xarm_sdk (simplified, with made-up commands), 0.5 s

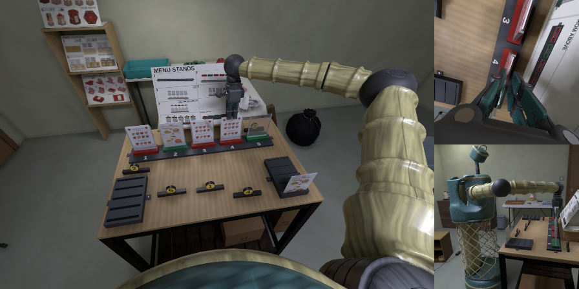R 802 -332 165, 0 0 -100, 99 -16 0, 14. Base. Head -19 44. Camera 128 -28 672, 68 -23 -69, -32 -95 0
arm.set_servo_cartesian([801.8, -332.0, 164.7, -179.8, -0.1, 81.0])
arm.set_gripper_position(106)
base.move(0.0, 0.0, 0.0)
head.move(-18.9, 44.0)

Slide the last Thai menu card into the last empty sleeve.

arm.set_servo_cartesian([785.2, -337.8, 197.7, -179.8, -0.1, 81.0])
arm.set_gripper_position(129)
